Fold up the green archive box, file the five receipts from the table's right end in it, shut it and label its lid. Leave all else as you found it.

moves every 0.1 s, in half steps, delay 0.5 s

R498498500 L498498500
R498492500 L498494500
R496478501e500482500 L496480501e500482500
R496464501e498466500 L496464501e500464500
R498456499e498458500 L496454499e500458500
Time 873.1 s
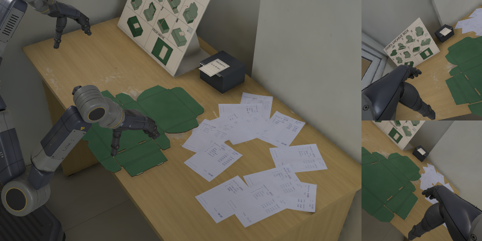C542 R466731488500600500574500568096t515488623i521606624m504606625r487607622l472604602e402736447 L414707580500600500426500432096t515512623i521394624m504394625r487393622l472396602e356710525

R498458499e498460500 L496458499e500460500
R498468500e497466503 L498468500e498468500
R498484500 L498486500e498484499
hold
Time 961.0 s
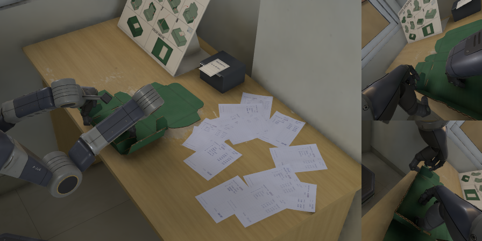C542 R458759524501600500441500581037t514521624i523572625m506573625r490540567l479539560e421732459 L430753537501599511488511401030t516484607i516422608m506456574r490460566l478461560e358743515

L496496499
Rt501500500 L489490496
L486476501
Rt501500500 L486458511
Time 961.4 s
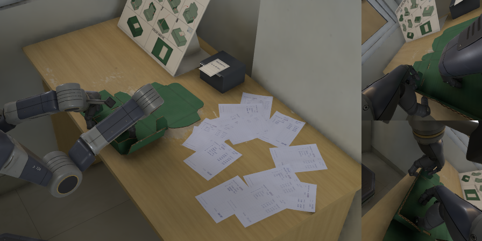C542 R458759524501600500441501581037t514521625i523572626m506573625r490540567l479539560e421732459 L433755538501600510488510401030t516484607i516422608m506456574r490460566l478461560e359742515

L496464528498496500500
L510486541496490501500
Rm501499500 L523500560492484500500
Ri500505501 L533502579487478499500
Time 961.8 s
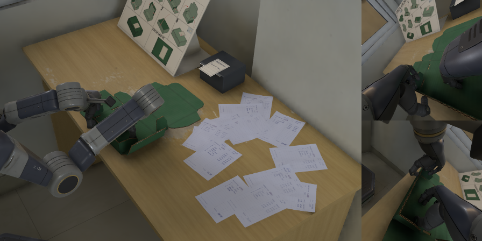C542 R458759524501600500441500581037t515521624i524572626m506573625r490540567l479539560e421732459 L431753538501600510488510401029t516483607i516422608m506456574r490460566l478461560e359742516

L538502590487474499500
Rm500499500 L538502592487474499500
Rt501501500 L535514588487474497500
L531532581487476497500
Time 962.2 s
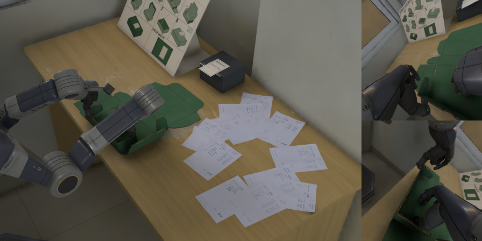C542 R458759524501600500441500581037t515521624i524572626m506573625r490540567l479539560e421732459 L433748547501600506495506400029t516483607i516422608m506456574r490460566l478461560e365740517

L522544558489478498500
Ri499505500 L511546528493484497500
R497520497m499500500 L504534507496490499500
hold
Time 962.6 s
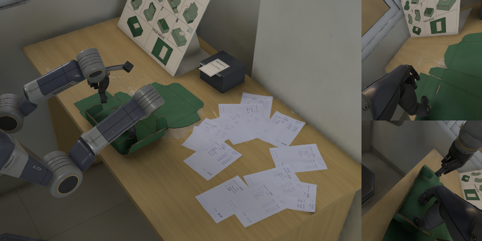C542 R458759524501600500441500581036t515521624i524572626m507572625r490540567l479539560e421732459 L440749564501600497513497401029t516483607i516422608m506456574r490460566l478461560e377732524

L500502500
Ri500504501
hold
Rt502501500
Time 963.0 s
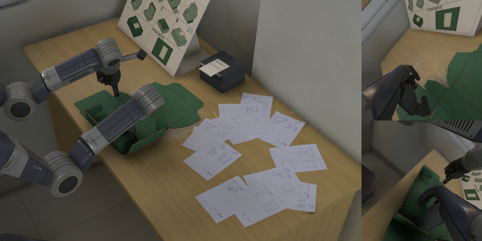C542 R458759524501600500441500581036t515521624i524573625m507572625r490540567l479539560e421732459 L444758575503599490527489404029t516483607i516422608m506456574r490460566l478461560e380728527

hold
Ri500503501 L500500502
Ri500503502
Rm500500501 L500500502
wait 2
Rt499500500 L500512500
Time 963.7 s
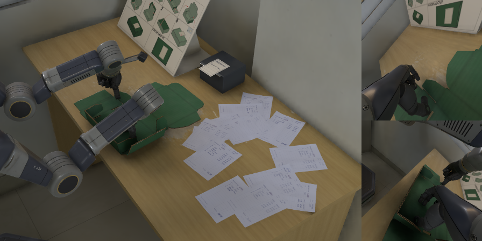C542 R458759524501600500441501581037t515521624i523573625m506572625r490540567l479539560e421732459 L444759575503599489528489405029t516483607i516422608m506456574r490460566l478461560e380728527

Rm501501500 L500524500
L501524498
L505516495
L506508490
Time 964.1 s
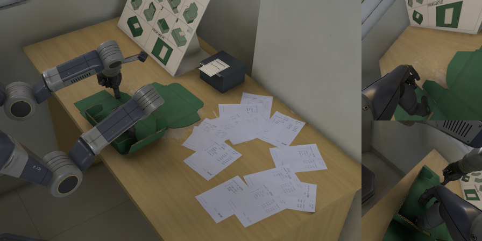C542 R458759524500600500441500581035t516522624i523572626m506572626r490540567l479539560e421732459 L445759575503599489528489405029t516483607i516422608m506456574r490460566l478461560e381728527

Rt499499500i501505501 L507504488
L506502490
Rt498499500i501505500 L504500493
L503494495
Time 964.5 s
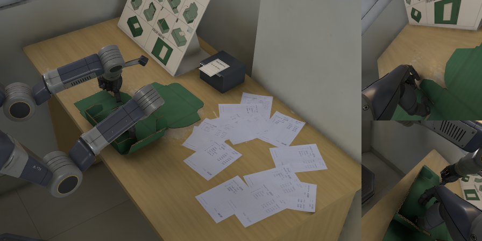C542 R458759524500600500441500581035t516522624i523572626m507572625r490540567l479539560e421732459 L445763574503599489528489405029t516483607i516423607m506456574r490460566l478461560e380729527

Rm499501499 L503486495498502499500i500502500
Ri500505501m499501500 L505478495495502497500i500503500
L507472494i501504499
L508470490496502499500i501506499
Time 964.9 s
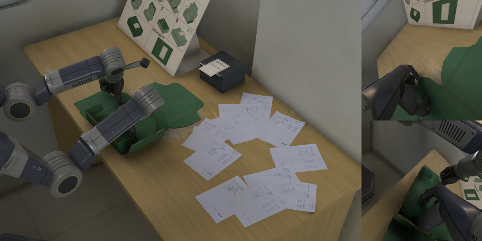C542 R458759524500600500441500581036t516521624i524572626m507572625r490540567l479539560e421732459 L446763573503599490528489405030t516483607i516421608m506456574r490460566l478461560e381728526

Rt499504500i500501501m500499500r500500499 L509470486494508499500
Rt500510498i500497499m500496499r500500497l500500498 L510470481494518499500i501507499
Rt501515497i499494499m500494498 L511472475493528497500i501508498
Rt501513497m500495499r500500497l501500497 L513478470496534499500
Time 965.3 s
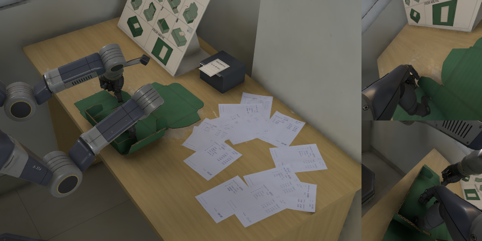C542 R458759524501600500441501581036t515521624i524572625m506573625r490540567l479539560e421732459 L447759572504599488527487405030t516483607i515419608m506456574r490460566l478461560e382727526

Rt500506499i500496500m500498500r500500497 L516484465498536500500i501508499
Rt500497501i500501501m500501501r500500497l501501497 L516488463498538500500i501504500
Rt499488503i501506502m500505502r500500502l500500502 L516490465500538500500i500498501
Rt499487502i501507502m500506502r500501504l500500503 L517500467500540500500i499496501
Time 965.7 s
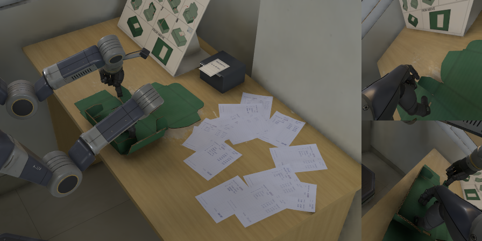C542 R458759524501600500441501581029t515526623i524571624m506569624r490540564l479539558e421732459 L448752569503599484516483403030t516483607i516420608m506456574r490460566l478461560e383726526

Rt499486502i501507502m501507502l500500503 L517508467500542500500
Rt499486502i500507502m501507502r500500502l500500502 L515518470500542500500
Rt499488502i500508503 L514524472500540498500i500499500
Rt499489501i500508502m500506501 L511528479500538498500
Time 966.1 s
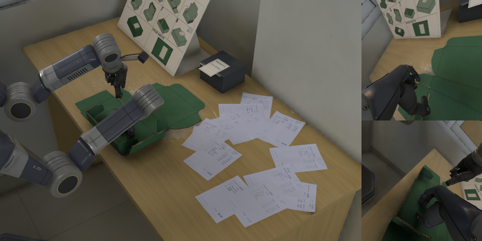C542 R458759524501600500441500581021t516532622i523568624m506568624r490540562l479540556e421732459 L452749561498598483488482402027t516483607i517427607m506456574r490460566l478461560e381728525

Rt499491501m500505502 L508530484500532500500
Ri501509501m500504501 L507528488498518500500
Rt500498500i501510501m500503501 L506526490
Rt500499500 L505516495
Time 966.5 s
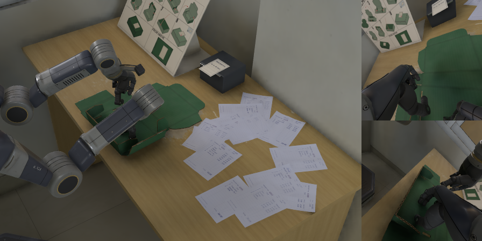C542 R458759524501600500441501581035t515520625i523569625m507572625r490540566l479539560e421732459 L456753554492599485455483412028t516483607i516423608m506456574r490460566l478461560e378731524

Rm500502501
Rt500500501i501511502
Rt500501501
Ri501511502m500501502
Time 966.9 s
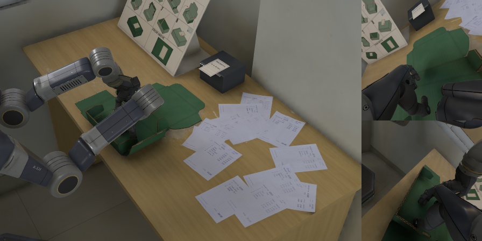C542 R458759523501600500441501581040t515517625i523570625m507574625r490540566l479539560e421732459 L457759552490598485445482418029t516483607i516423608m506456574r490460566l478461560e376733523

Rt500502500i501511501m500500501
Rt500502499i501512501
Rt500503499m499499501
Rt500504499
Rm499499501
Rt500503500m499499501
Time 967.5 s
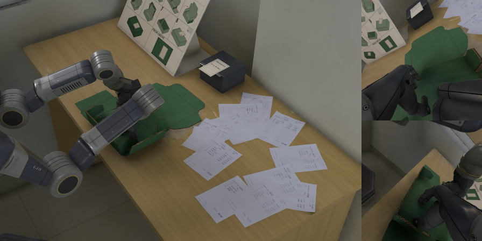C542 R458759523501600500441500581039t515519625i524572625m507574626r490540566l479539560e421732459 L457759551490598485445482418029t516483607i516423608m506456574r490460566l478461560e376733523

Rm500498501
Rt500502500i501512501
Ri501511501 L498496500
L497476503
Rm499498500 L496452507
Ri501509500 L493432512
Rt500503499i501509501 L489426515500504500500t500495499i500504500
Ri501508501 L493452514501516498500t501494499i501511500
